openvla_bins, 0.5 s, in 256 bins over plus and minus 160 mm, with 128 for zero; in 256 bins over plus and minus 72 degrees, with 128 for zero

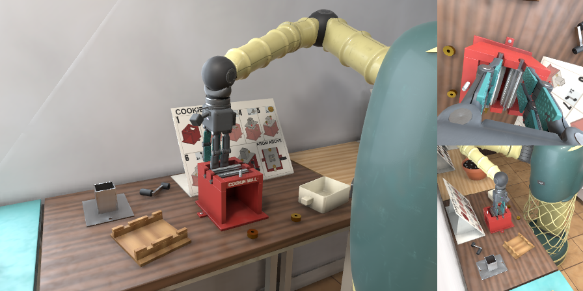R -8 34 886, -4 92 38, -44 -36 82, 37. Base. Camera 469, -1 -95 -30

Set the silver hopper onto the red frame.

28 131 135 125 129 127 186 128 128 128
